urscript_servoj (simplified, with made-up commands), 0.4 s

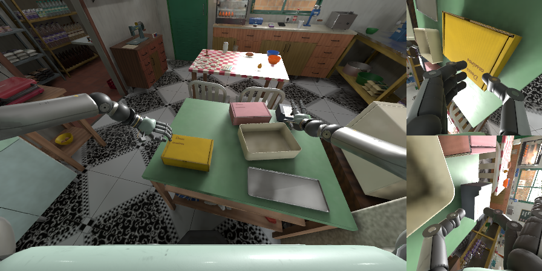R joints 66 64 -91 73 -5 -17 93, 759 -544 100, 85 -14 -50, 50 -2 86, 34, tips 0 -27 145, 23 103 129, 0 25 146, -23 103 129. L joints 97 54 -115 93 -39 32 52, 578 186 135, 5 -66 -75, -4 75 -66, 28, tips 0 24 145, 23 -22 147, 0 -22 146, -23 -22 146. Torso joints 717. Base. Head 0 49. Camera 134 -1 660, 66 0 -75, 0 -100 0
right: servoj([1.1542, 1.1192, -1.5931, 1.2715, -0.0958, -0.2895, 1.6172])
right: rq_move(186)
right: set_thumb([0.000, -0.027, 0.145])
right: set_index([0.023, 0.103, 0.129])
right: set_middle([0.000, 0.025, 0.146])
right: set_ring([-0.023, 0.103, 0.129])
left: servoj([1.6953, 0.9399, -2.0024, 1.6163, -0.6761, 0.5597, 0.9064])
left: rq_move(197)
left: set_thumb([0.000, 0.024, 0.145])
left: set_index([0.023, -0.022, 0.147])
left: set_middle([0.000, -0.022, 0.146])
left: set_ring([-0.023, -0.022, 0.146])
set_torso([0.717])
set_base([0.000, 0.000, 0.0000])
set_head([-0.0016, 0.8497])

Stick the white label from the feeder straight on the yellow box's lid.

right: servoj([1.1310, 1.0581, -1.5644, 1.1583, -0.1102, -0.2910, 1.6846])
left: servoj([1.6957, 0.9411, -2.0023, 1.6179, -0.6761, 0.5594, 0.9064])
left: set_ring([-0.023, -0.021, 0.146])
set_base([0.000, 0.000, -0.0004])
set_head([-0.0004, 0.8495])
